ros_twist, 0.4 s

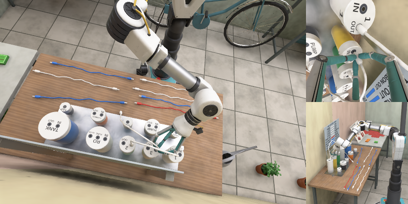R 742 -235 203, 34 -51 -79, 64 -49 59, 7, tips 0 -8 196, 10 5 198, -12 2 198. Base. Camera 808 -358 909, -36 17 -92, 13 98 13

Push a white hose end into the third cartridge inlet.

twist: {linear: {x: 0.001, y: 0.001, z: -0.016}, angular: {x: -0.01, y: 0.00, z: 0.00}}
gripper: {position: 0.000}
thumb: {thumb_x: 0.000, thumb_y: 0.000, thumb_z: 0.000}
index: {index_x: 0.000, index_y: 0.000, index_z: 0.000}
middle: {middle_x: 0.000, middle_y: 0.000, middle_z: 0.000}
cmd_vel: {linear: {x: 0.000, y: 0.000}, angular: {z: 0.000}}
